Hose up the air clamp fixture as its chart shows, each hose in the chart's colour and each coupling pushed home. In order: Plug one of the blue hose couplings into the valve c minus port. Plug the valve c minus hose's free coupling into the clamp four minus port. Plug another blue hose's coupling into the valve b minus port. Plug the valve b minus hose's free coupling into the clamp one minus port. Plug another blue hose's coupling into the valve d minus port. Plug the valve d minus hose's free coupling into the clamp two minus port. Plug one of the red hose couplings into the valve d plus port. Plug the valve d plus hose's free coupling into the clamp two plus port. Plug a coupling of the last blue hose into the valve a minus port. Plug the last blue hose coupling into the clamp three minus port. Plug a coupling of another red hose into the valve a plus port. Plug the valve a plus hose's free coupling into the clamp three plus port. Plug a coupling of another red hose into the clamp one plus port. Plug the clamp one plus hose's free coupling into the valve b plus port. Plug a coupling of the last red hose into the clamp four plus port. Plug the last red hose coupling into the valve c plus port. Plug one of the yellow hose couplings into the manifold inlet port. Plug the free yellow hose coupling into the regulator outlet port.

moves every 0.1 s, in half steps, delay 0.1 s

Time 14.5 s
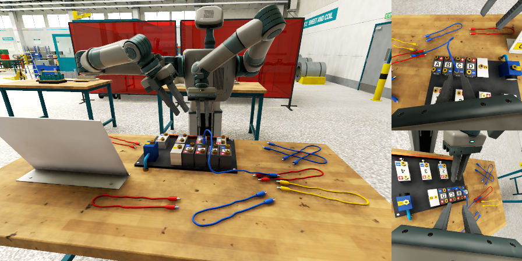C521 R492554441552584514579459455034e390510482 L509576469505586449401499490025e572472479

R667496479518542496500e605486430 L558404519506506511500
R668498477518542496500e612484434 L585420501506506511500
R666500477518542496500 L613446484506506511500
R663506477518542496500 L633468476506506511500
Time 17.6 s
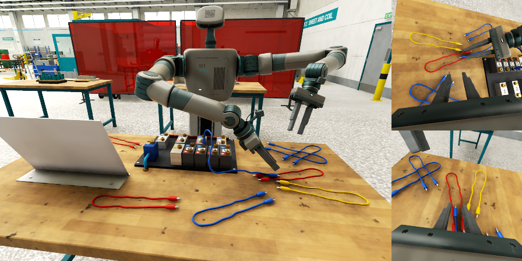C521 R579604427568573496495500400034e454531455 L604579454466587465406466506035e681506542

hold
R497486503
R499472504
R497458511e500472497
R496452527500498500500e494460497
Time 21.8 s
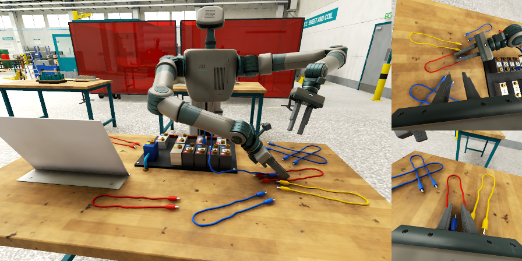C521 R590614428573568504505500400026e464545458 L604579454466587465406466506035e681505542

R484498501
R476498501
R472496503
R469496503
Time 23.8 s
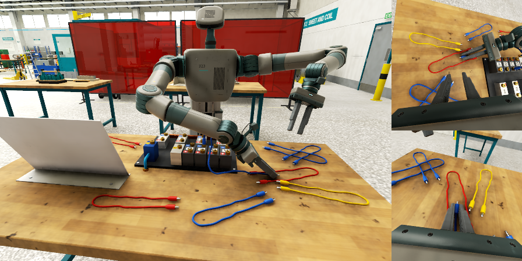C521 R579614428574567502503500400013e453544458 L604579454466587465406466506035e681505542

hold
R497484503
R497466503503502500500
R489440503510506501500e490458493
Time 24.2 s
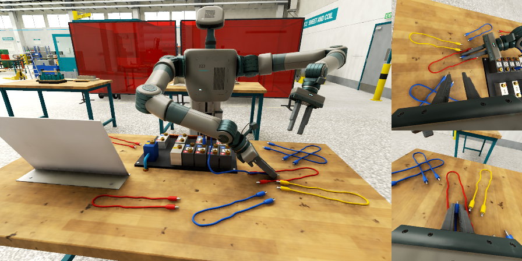C521 R579613428574567501502500400013e453544457 L604579453466587465406466506035e681505542

R477420503518512502500e480444491
R455402502530520504500
R435390502538526507500
R417380504544532507500
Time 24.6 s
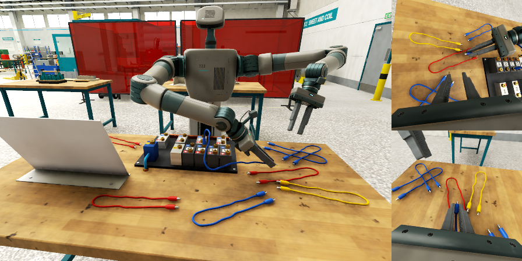C521 R574599428573568503493512401013e449534456 L604579453466587465406466506035e681505542

R407376505547534507500
R400376506548534509500
R398376508549534510500
R394384506548534512500e425420526
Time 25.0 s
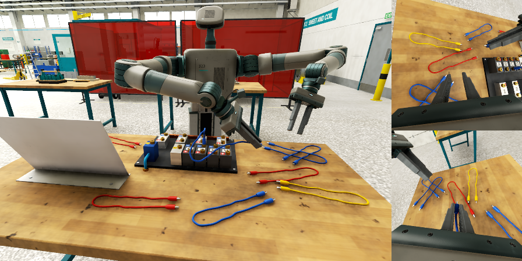C521 R558579428571570507472537411013e435519457 L604579454466587465406466506035e681505542

R388394506548536512500
R374414506547536513500
R361430507547536513500
R350446507547536513500
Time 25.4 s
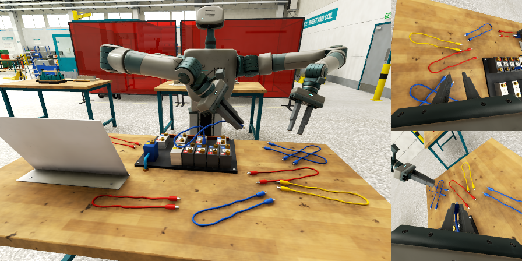C521 R539562429568572512452556433013e421506463 L604579454466587465406466506035e681505542

R344456510547536513500
R343464511547536516500e418472553
R344466516545536517500
R354470529545538517500
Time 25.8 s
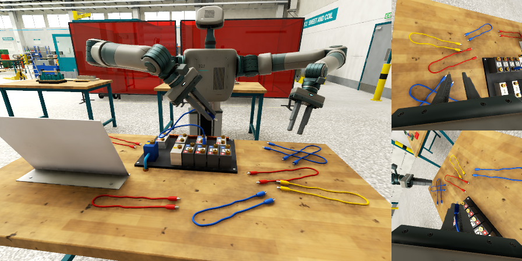C521 R513554430566574517435566462013e405501472 L604579453466587465406466506035e681506542

R367478550544538519500
R386492581544538519500
R406502610544536519500
R421510631544536522500e424490580
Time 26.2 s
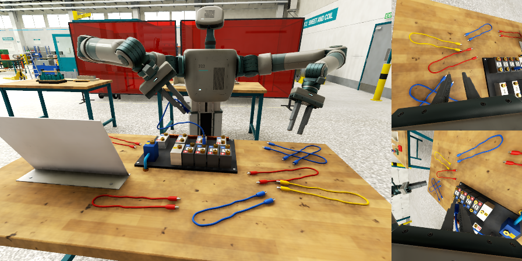C521 R491551439563575521424565496013e390497484 L604579453466587465406466506035e681506542

R428512641544538522500e426496584
R431514647544538522500e429498590
R432516648542538523500
R432524645542538523500
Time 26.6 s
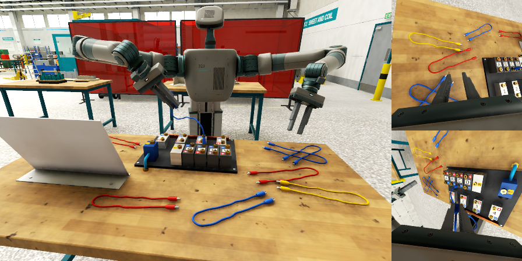C521 R479553463559576526420552529013e376496500 L604579454466587465406466506035e681506542

R434534641541538524500
R435556628541538524500
R440576615539538523500
R445594599538538524500
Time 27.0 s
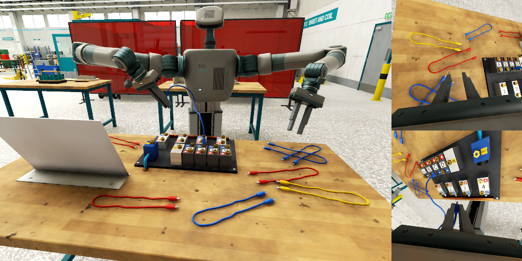C521 R468560486555577531424531558013e365502517 L604579454466587464406466506035e681506542

R454602582537536526500
R467602558531532523500
R479598535524526519500e493540507
R490590518515518513500
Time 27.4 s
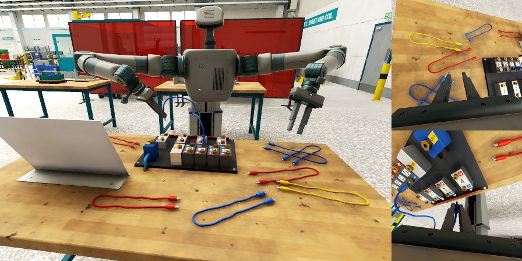C521 R460578499552577536436507577013e360512527 L604579454466587465406466506035e681506541

R497582511
R501566513
R504544516
R507524518e499518499
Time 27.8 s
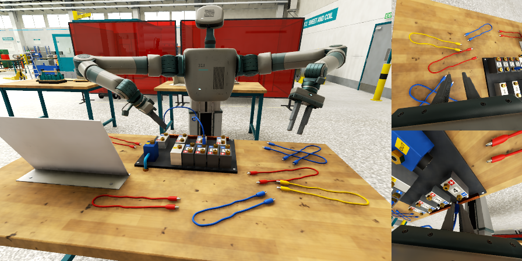C521 R460591501551578537441500580013e360516525 L604579453466587465406466506035e681505541

R507512518e500514503
R506504514e500510500
Re501502499
hold
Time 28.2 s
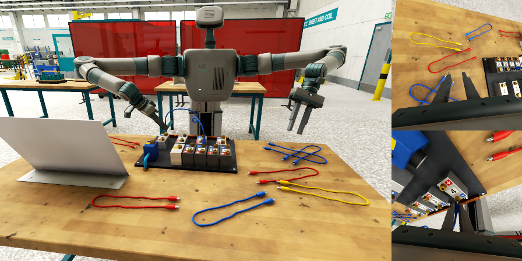C521 R461594504551578537441500581013e359519526 L604579454466587465406466506035e681505541

hold
hold
hold
R501498501
hold
hold
R501500501
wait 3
R500504503
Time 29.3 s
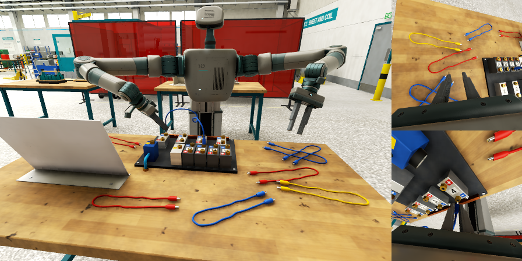C521 R461594504551578537441500581013e360519526 L604579453466587465406466506035e681505541

R500508503499500501500
R500512503
R500512503
R500512503
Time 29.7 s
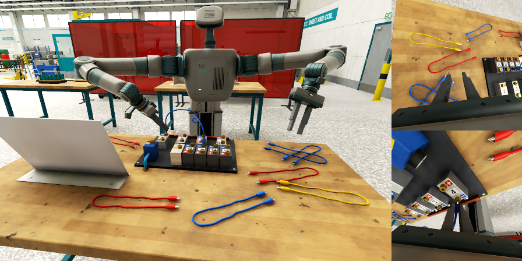C521 R461595504551578537441501581013e360519525 L604579454466587465406466506035e681505541

hold
hold
R500506503
R500500503
R500494503
